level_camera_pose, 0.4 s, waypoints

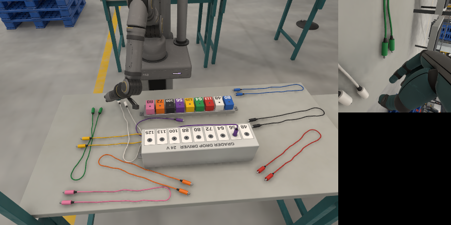R -254 681 752, -4 70 71, -98 11 -17, 14, tips 13 21 104, 13 58 106, 6 37 63. Base. Camera 748, -1 72 69, 100 1 0
R437670438496570571402511483014t500500500i500500500m500500500 B500500500

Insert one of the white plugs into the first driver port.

R436672439497570571402511484014t500500501i500499500
